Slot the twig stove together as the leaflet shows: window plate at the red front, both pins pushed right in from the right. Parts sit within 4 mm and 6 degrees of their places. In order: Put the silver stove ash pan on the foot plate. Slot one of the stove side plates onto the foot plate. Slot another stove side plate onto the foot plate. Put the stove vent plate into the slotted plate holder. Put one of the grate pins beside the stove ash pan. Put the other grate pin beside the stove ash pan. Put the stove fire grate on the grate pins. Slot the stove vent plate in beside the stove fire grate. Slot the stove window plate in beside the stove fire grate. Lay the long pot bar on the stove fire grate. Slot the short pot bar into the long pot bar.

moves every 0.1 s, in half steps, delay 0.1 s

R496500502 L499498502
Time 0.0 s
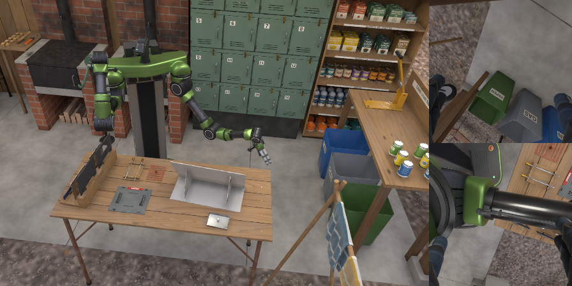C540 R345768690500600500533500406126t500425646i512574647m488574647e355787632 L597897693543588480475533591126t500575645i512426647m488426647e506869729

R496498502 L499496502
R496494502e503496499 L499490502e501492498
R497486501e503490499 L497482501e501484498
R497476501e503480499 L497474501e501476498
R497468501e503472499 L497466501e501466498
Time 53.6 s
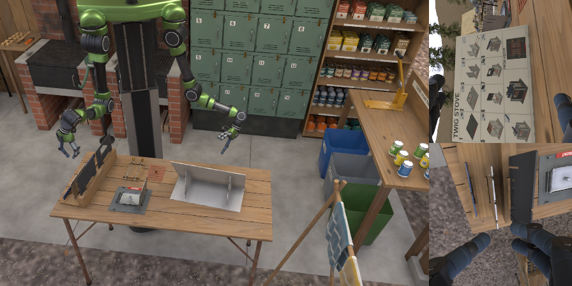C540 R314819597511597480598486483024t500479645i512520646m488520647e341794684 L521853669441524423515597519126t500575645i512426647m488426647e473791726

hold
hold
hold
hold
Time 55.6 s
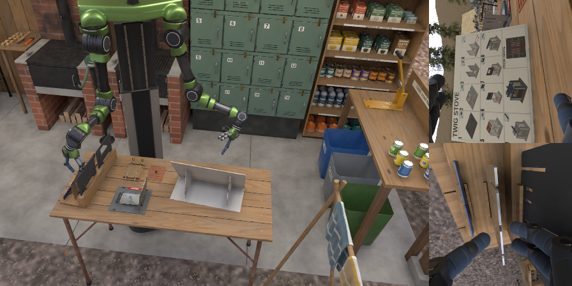C540 R315848597511598481598486484024t500479645i512520646m488520647e342794690 L521853669441524423515597520126t500575645i512426647m488426647e473791726

hold
hold
R499508502t500503500i500496500m500495500
R499516502t500504500i500495500
R499528502500498500500m500495500
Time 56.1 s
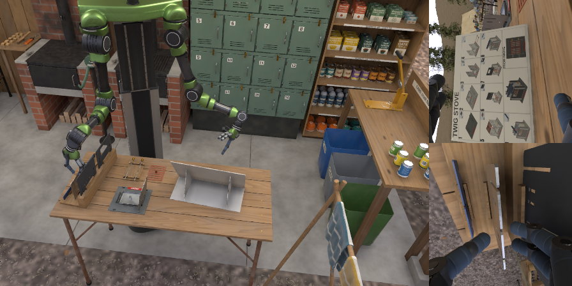C540 R315849597511597480598486483021t500480645i512519647m488519647e342794690 L521853669441524423514597519126t500575645i512426647m488426647e473791726

R499534502t500504501i500495500m500495500
R499534502t500504501i500495500m500495500
R499528502t500504500i500495500m500495500
R499518502t500506500i500495500m500494500
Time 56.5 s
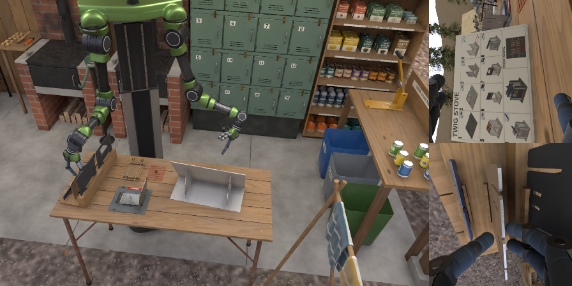C540 R315854597511598481598486484012t500484646i512514647m488514647e342794690 L521853669441524423514597520126t500575645i512426647m488426647e473791726

Rt500506500i500495500m500494500
Rt500505500i500495500m500494500
Rt500506500i500495500m500495500
Rt500505498i500497499m500496498
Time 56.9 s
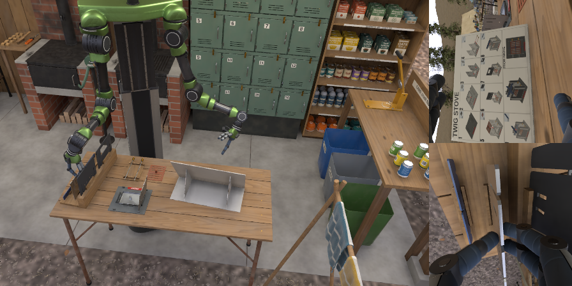C540 R315856597511598481598486484001t500490646i512508647m488508647e342794690 L521853669441524423514597519126t500575645i512426647m488426647e473791726

Rt500514492i500490495m500489494
Rt500522486i500483491m500482490
Rt500523486i500482490m500480489
R499488502i500481490
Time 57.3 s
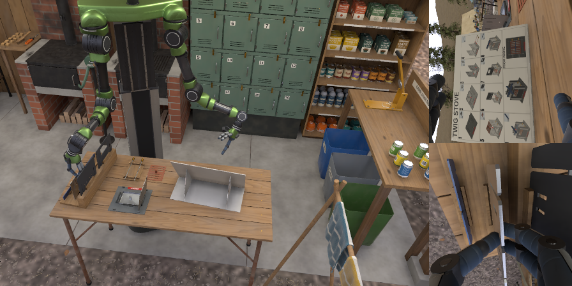C540 R315856597511598481598486484000t500493644i512507646m488507647e342794690 L521853669441524423514597520126t500575645i512426647m488426647e473791726

R499476502m500480489
R499460502
R497448501
R499444502
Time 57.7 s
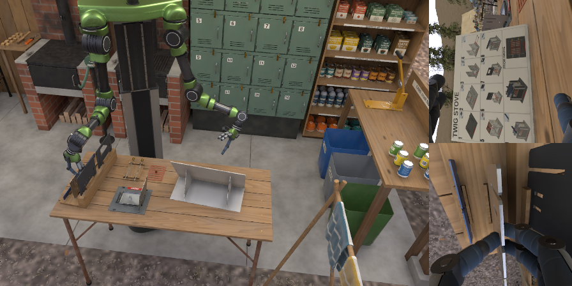C540 R315852597511598481598486484000t500493644i512507646m488507647e342794690 L521853669441524423515597520126t500575645i512426647m488426647e473791726

R499450502
R499464502
hold
hold
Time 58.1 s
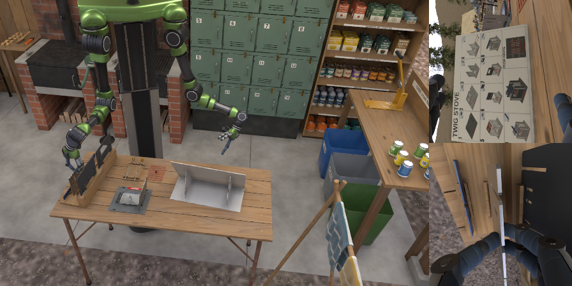C540 R315846597511598481598486484000t500493644i512507646m488507646e342794690 L521853669441524423514597520126t500575645i512426647m488426647e473791726

hold
hold
R498480499
R498458496
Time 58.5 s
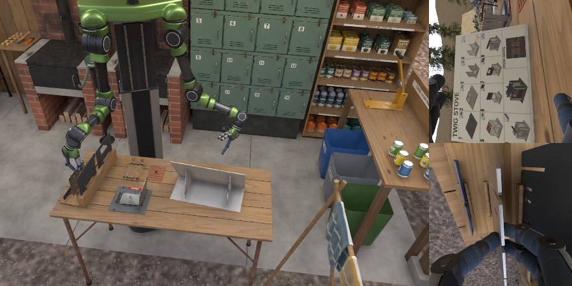C540 R315846597511598481598486484000t500493644i512507646m488507646e342794690 L521853669441524423515597520126t500575645i512426647m488426647e473791726

R496422486
R495390476
R493368464
R492360451
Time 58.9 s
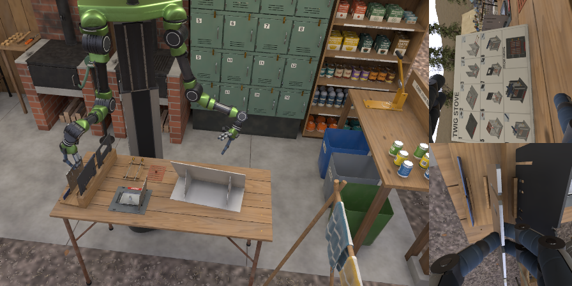C540 R315835594511598480598486484000t500493644i512507646m488507647e341794687 L521853669441524423515597519126t500575645i512426647m488426647e473791726

R490362434
R491368421
R492378403
R497388391t500521488
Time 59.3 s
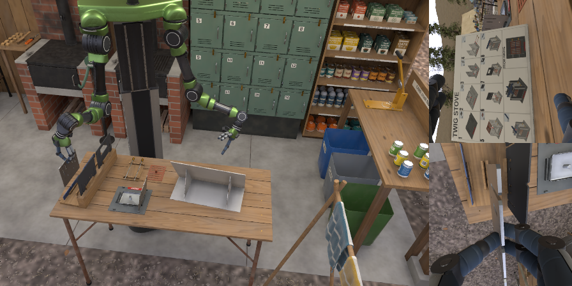C540 R313812582511598481598486484000t500493644i512507646m488507646e338790668 L521853669441524423515597520126t500575645i512426647m488426647e473791726

R505402380
R516416375
R537438373500498500500
R559462379500496500500
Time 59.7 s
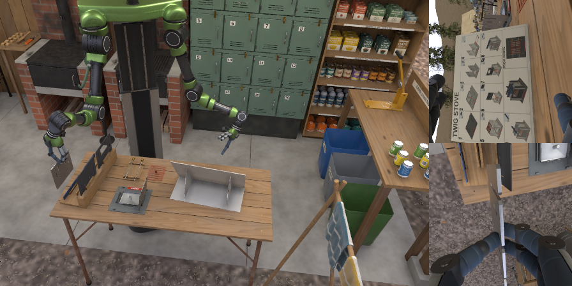C540 R314800565511598481598486484000t500493644i512507646m488507646e336784652 L521853669441524423515597520126t500575645i512426647m488426647e473791726

R590494407
R612524443497496501500
R624548487497496501500
R626564523
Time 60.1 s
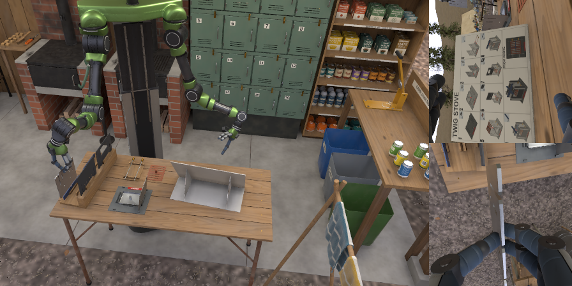C540 R327800550511598481598486486000t500493644i512507646m488507646e340776639 L521853669441524423515597520126t500575645i512426647m488426647e473791726

R620570552498496499500
R613574569
R605578582498496499500
R597582587t500520489i500480489m500479489
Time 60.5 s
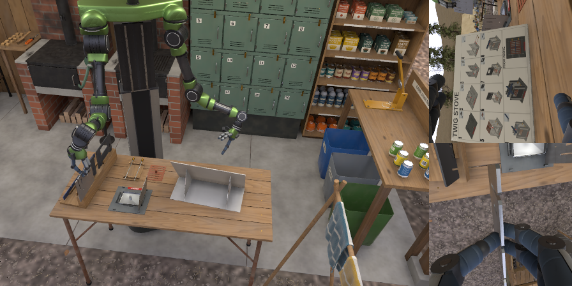C540 R346812557511598481598487488000t500493644i512507646m488507646e347781646 L521853669441524423515597520126t500575645i512426647m488426647e473791726

R590586592500496500500
R583588595
R575594597501496498500
R566598597
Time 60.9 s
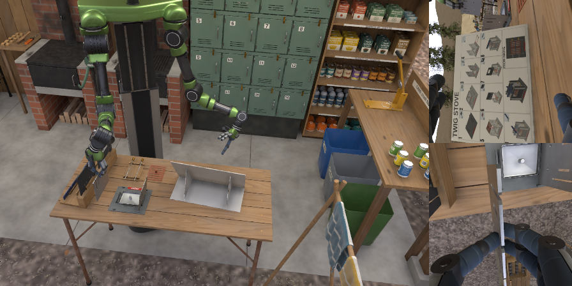C540 R361825571511598481599487490000t500493644i512507646m488506646e351787660 L521853669441524423514597520126t500575645i512426647m488426647e473791726

R552606589501496498500
R539610576
R525600556
R514578536
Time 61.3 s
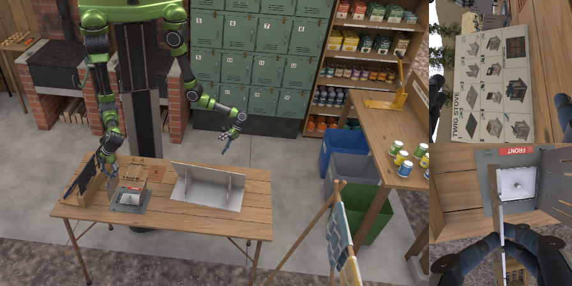C540 R369842584512598481599487492000t500493644i512507646m488506646e351792673 L522853669441524423514597519126t500575645i512426647m488426647e473791726

R505546519
R501522510
hold
hold
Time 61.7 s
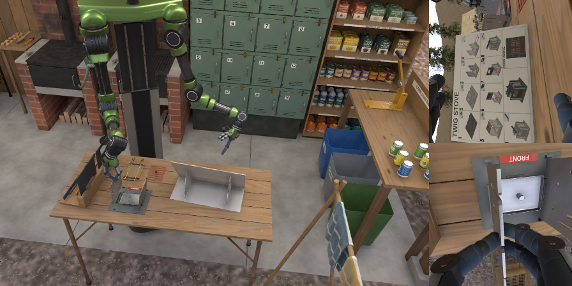C540 R371851587512598481599486492000t500493644i512507646m488506646e350792676 L522853669441524423514597520126t500575645i512426647m488426647e473791726

hold
hold
hold
hold
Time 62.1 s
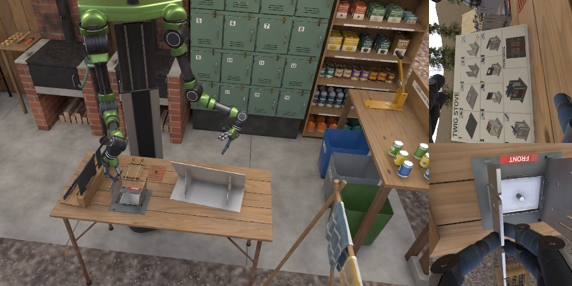C540 R371851587512598481599486492000t500493644i512507646m488506646e350792676 L522853669441524423514597519126t500575645i512426647m488426647e473791726

R497494501
hold
hold
R499504502498498499500
R499514502
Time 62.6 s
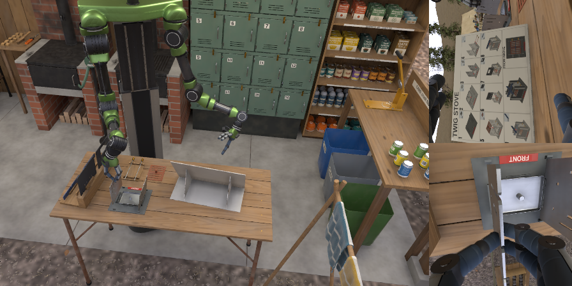C540 R371851587512598481599486492000t500493644i512507646m488506646e350792676 L522853669441524423514597520126t500575645i512426647m488426647e473791726

R501524503499496497500
R501528503
R499528502
R499526502
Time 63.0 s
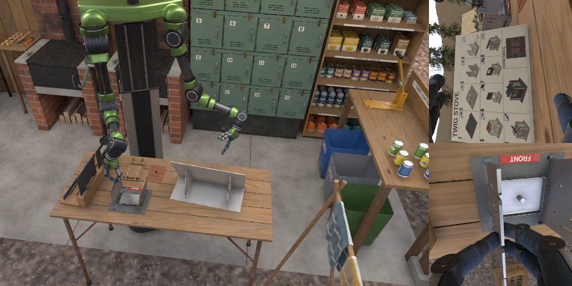C540 R371855587513597481599485493000t500493644i512507646m488506646e350792677 L522853669441524423514597520126t500575645i512426647m488426647e473791726

R502520501
R503514502501500503500
R506508501500500507500
R509502501499500509500
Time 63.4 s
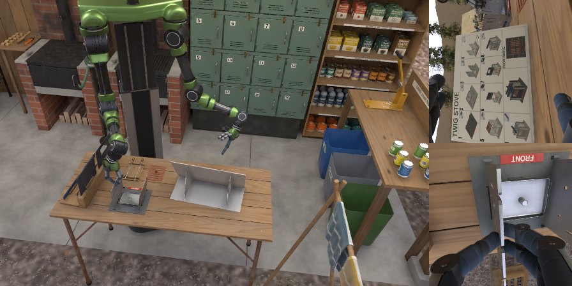C540 R371858587513597482599486494000t500493644i512507646m488506646e350792676 L522853669441524423514597520126t500575645i512426647m488426647e473791726

R509500501501500510500
R511498502501500510500
R511498502501500510500
R509498501
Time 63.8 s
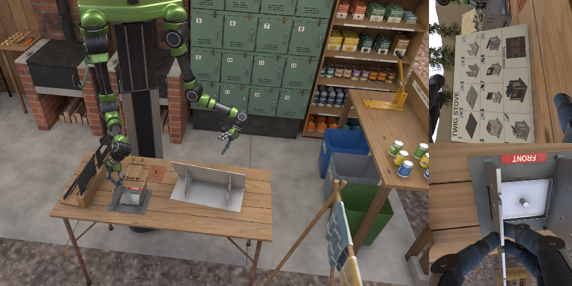C540 R373859586507598482599492494000t500493644i512507646m488506646e352792674 L522853669441524423514597520126t500575645i512426647m488426647e473791726

R504498500499500506500t500520490i500480488m500479488
R501498503501500503500
hold
hold
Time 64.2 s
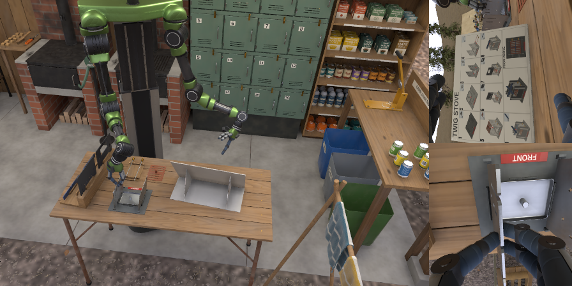C540 R374859586505598482600494494000t500492645i512506646m488506646e353791673 L522853669441524423514597519126t500575645i512426647m488426647e473791726

hold
R499500502t500511495i500490495m500489495
Rt500501500i500499500m500500501
Rt500498500i500501500m500501500
Rt500497500i500502500m500503500
R497500501t500496499i500503499m500503499
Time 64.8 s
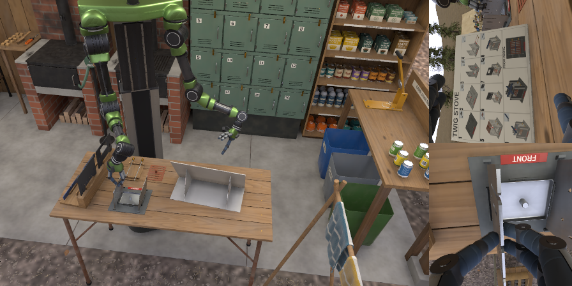C540 R374859586505598482600494494001t500490645i512508647m488508647e353791673 L522853669441524423514597519126t500575645i512426647m488426647e473791726

Rt500492500i500508500m500509500
Rt500490500i500511500m500511500
hold
hold
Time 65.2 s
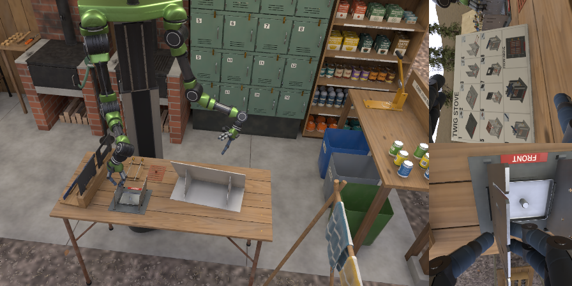C540 R374859586505598483600494494017t500482645i512516646m488516647e353791673 L522853669441524423514597520126t500575645i512426647m488426647e473791726

hold
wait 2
R497492501
R497478501
R489458503
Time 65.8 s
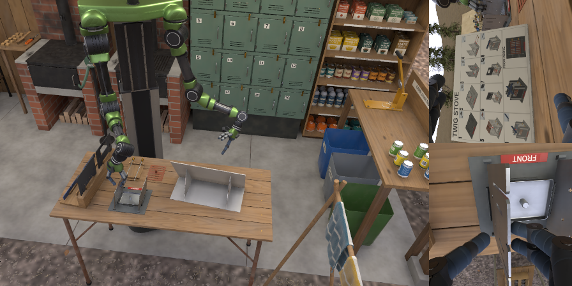C540 R374859586505598483600494494024t500479645i512520646m488520647e353791673 L522853669441524423514597519126t500575645i512426647m488426647e473791726

R475436506498502499500
R452420511499504497500
R424412515500506496500
R399412517500506496500
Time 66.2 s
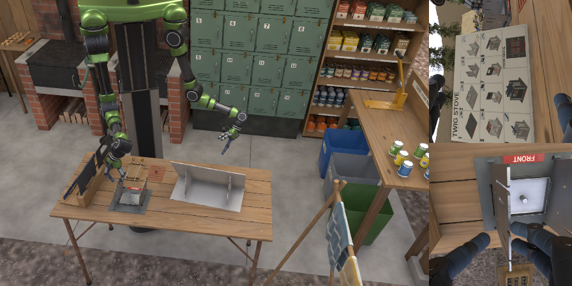C540 R370849587505598482599493492024t500479645i512520646m488520647e350792676 L522853669441524423514597519126t500575645i512426647m488426647e473791726

R384414520500506496500
R378416519499506495500
R375418519499506495500
R372432520499508495500
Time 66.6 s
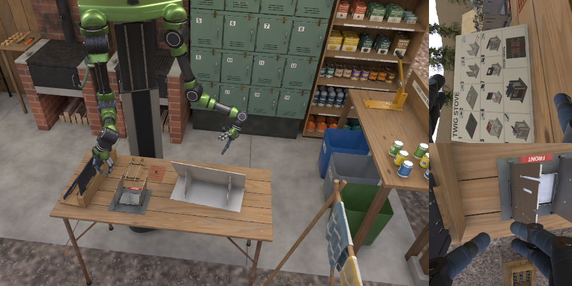C540 R356838589507598482599491490024t500479645i512520646m488520647e347793680 L522853669441524423514597519126t500575645i512426647m488426647e473791726

R371452522499508495500
R385478523500508496500
R413504521499506497500
R445514514
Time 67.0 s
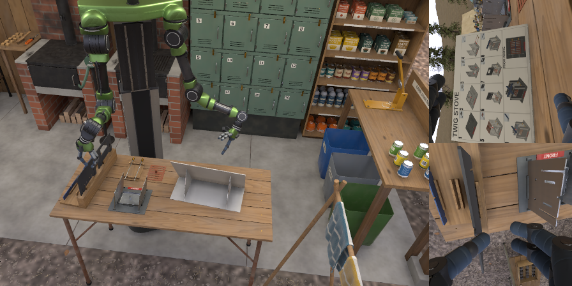C540 R337829592510598481598487486024t500479645i512520646m488520647e343794684 L522853669441524423514597519126t500575645i512426647m488426647e473791726

R472514509498504499500
R488508505
hold
R499500502500500500500
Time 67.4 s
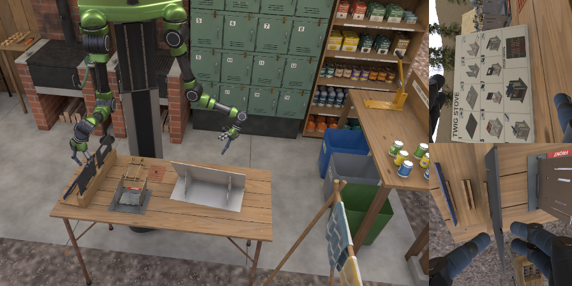C540 R330831594511597480598486484024t500479645i512520646m488520647e343794686 L521853669441524423514597519126t500575645i512426647m488426647e473791726

hold
hold
R499508502t500504500i500496500m500495500
R500518500
R500530500i500496500m500495500
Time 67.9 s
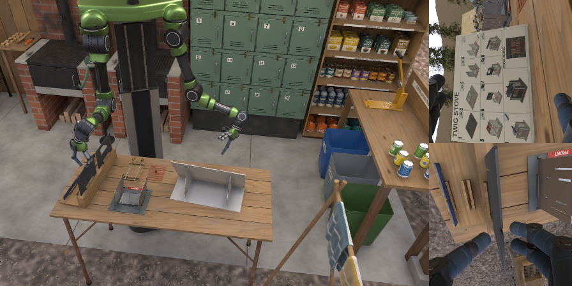C540 R330832594511597480598486484021t500480645i512519646m488518647e343794686 L521853669441524423514597519126t500575645i512426647m488426647e473791726

R500536500t500504500i500496500m500495500
R499536502t500504500i500496500m500495500
R499530502t500504500i500496500m500495500
R499520502t500504500i500496500m500495500
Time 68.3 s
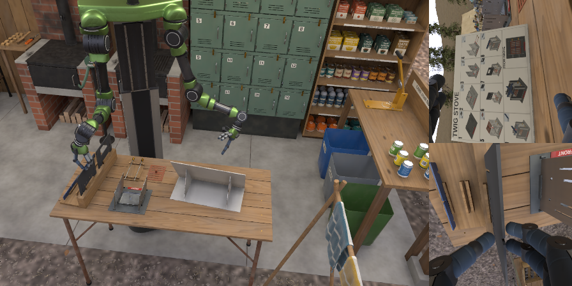C540 R330837594511597480598486484011t500485645i512514646m488512647e343794687 L522853669441524423514597520126t500575645i512426647m488426647e473791726

Rt500504501i500496501m500495500
Rt500504501i500496501m500495500
Rt500505500i500495500m500495500
Rt500506500i500494500m500499500
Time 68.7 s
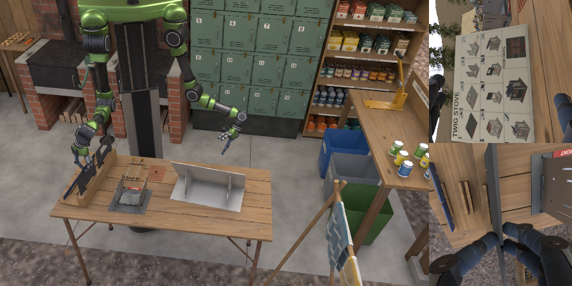C540 R330839594511597480598486484003t500489646i512510647m488508647e343794687 L521853669441524423514597519126t500575645i512426647m488426647e473791726

Rt500506497i500496498m500495498
R497500501502500501500t500514493i500490495m500487494
R497498501t500521486i500483490m500480489
R499490502t500523486i500482490m500479488
R499478502i500481490m500478488
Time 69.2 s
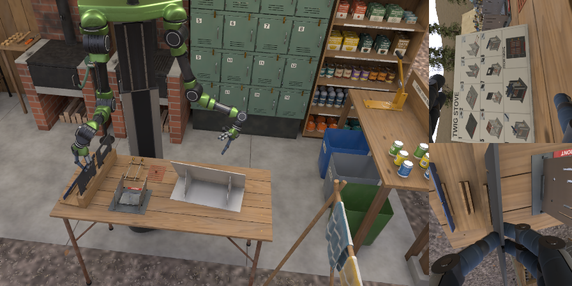C540 R330839594510598481598487484000t500493644i512507646m488507647e343794687 L521853669441524423514597520126t500575645i512426647m488426647e473791726

R499460502
R499446502
R499440502
R499448502
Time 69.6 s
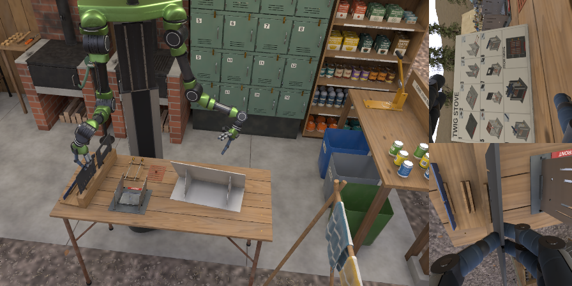C540 R330835594510598481598487484000t500493644i512507646m488507647e343794686 L521853669441524423515597520126t500575645i512426647m488426647e473791726

R499464502
hold
R498490503
hold
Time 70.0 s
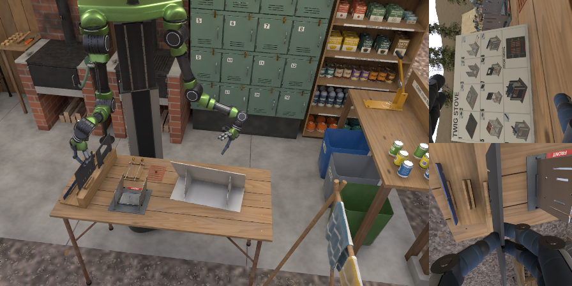C540 R330829594510598481598487484000t500493644i512507646m488506647e343794685 L521853669441524423514597520126t500575645i512426647m488426647e473791726

hold
hold
hold
hold
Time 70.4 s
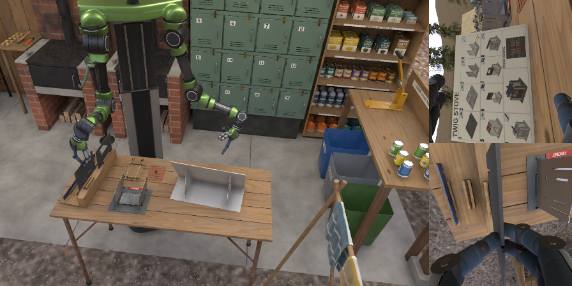C540 R330829594510598481598487484000t500493644i512507646m488506647e343794685 L521853669441524423515597520126t500575645i512426647m488426647e473791726

hold
hold
R488492505
R472490509
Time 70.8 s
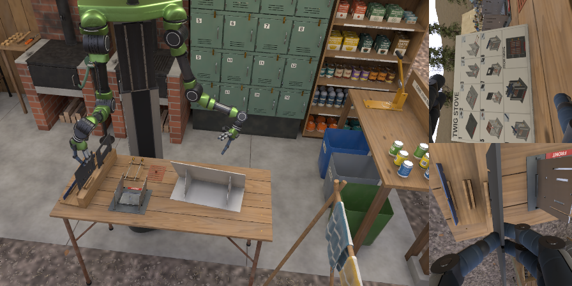C540 R330829594510598481598487484000t500493644i512507646m488506647e343794685 L521853669441524423515597520126t500575645i512426647m488426647e473791726

R445510512498500499500t500521488m500478488
R422536514
R420570518
R427592518
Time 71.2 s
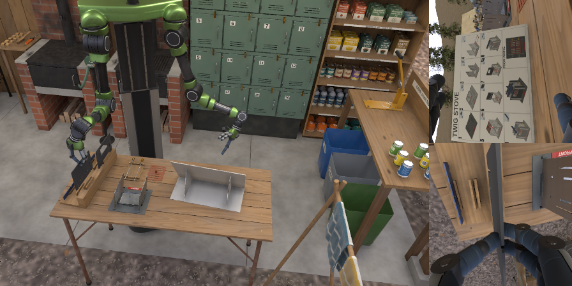C540 R324830595511598481598486484000t500493644i512507646m488506647e342794686 L522853669441524423514597520126t500575645i512426647m488426647e473791726

R450588515
R468570511
R484542507
hold
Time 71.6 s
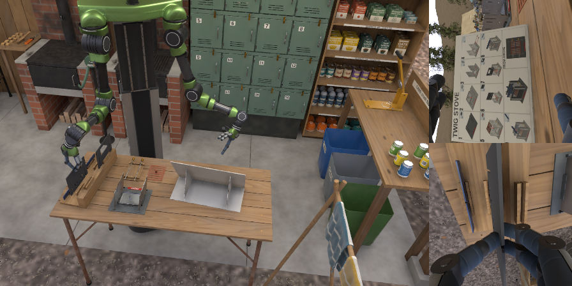C540 R314844597511598481598486484000t500493644i512507646m488506647e342794689 L521853669441524423515597520126t500575645i512426647m488426647e473791726

R498504503
hold
hold
hold
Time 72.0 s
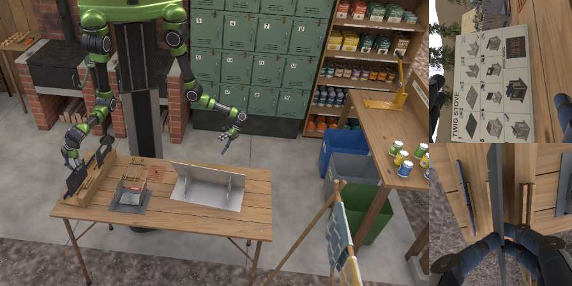C540 R314847597511598481598486484000t500493644i512507646m488506647e342794690 L521853669441524423515597520126t500575645i512426647m488426647e473791726

R502506501501498498500
R504514500499496497500
R504522500
R503524499
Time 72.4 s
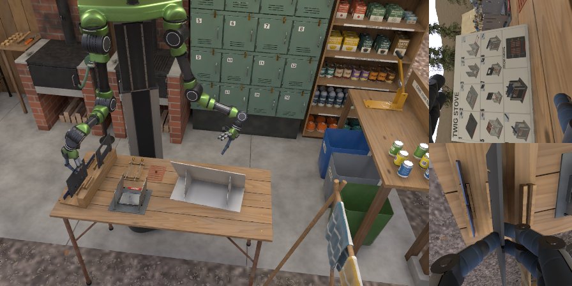C540 R314848597511598481598486484000t500493644i512507646m488506647e342794690 L521853669441524423515597520126t500575645i512426647m488426647e473791726

R501526503
R501528503
R499526502
R499526502
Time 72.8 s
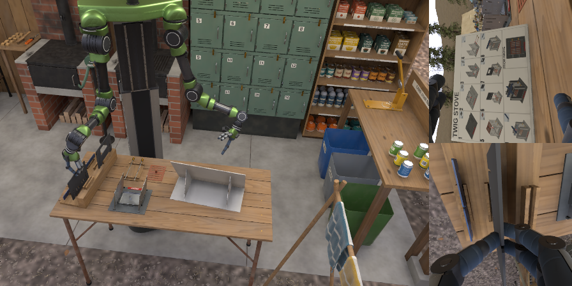C540 R315853597512597481598485486000t500493644i512507646m488506647e342794690 L521853669441524423515597520126t500575645i512426647m488426647e473791726

R499516502t500520489m500477487
hold
hold
hold
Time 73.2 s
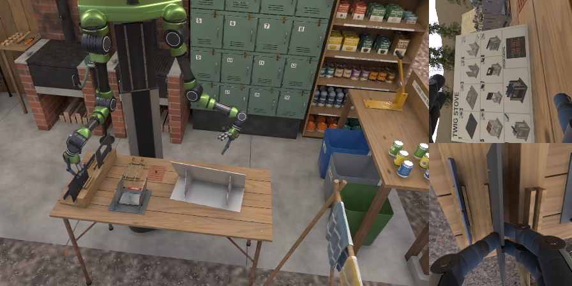C540 R315857597512597481598485486000t500493644i512507646m488506647e342794690 L521853669441524423515597520126t500575645i512426647m488426647e473791726

R499500502t500516492i500485493m500483491
Rt500505498i500495498m500494498
R499500502t500499500i500501500m500501500
Rt500498500i500502500m500502500
Rt500497500i500503500m500503500
Rt500496500i500504500m500504500
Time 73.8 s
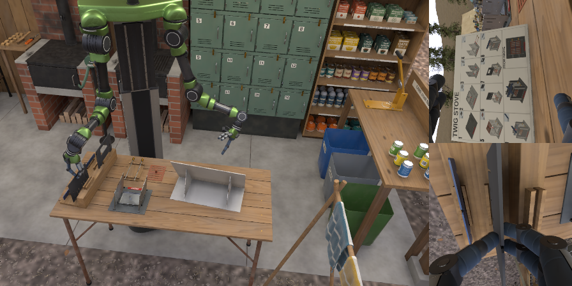C540 R315857597512597480598485486002t500490645i512509646m488508647e342794690 L521853669441524423514597519126t500575645i512426647m488426647e473791726

Rt500487500i500512500m500514500
Rt500485500i500515500m500516500
Rt500488500
hold
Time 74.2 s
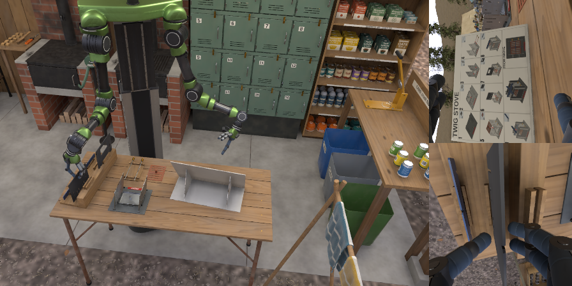C540 R315857597512597481598485486029t500476645i512522646m488522647e342794690 L521853669441524423515597520126t500575645i512426647m488426647e473791726

hold
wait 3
R499496502
R499484502
R502466501
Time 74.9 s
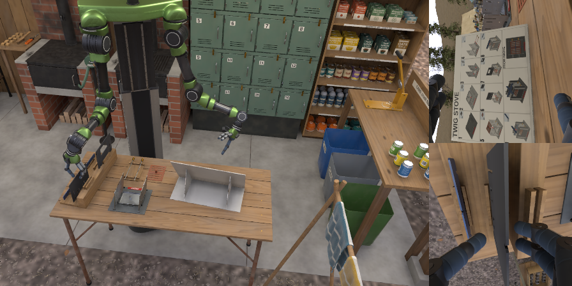C540 R315857597512597481598485486034t500474645i512525646m488525647e342794690 L521853669441524423514597520126t500575645i512426647m488426647e473791726

R516442500503498499500
R539426500505498499500
R575436507506498497500
R608460517506498497500
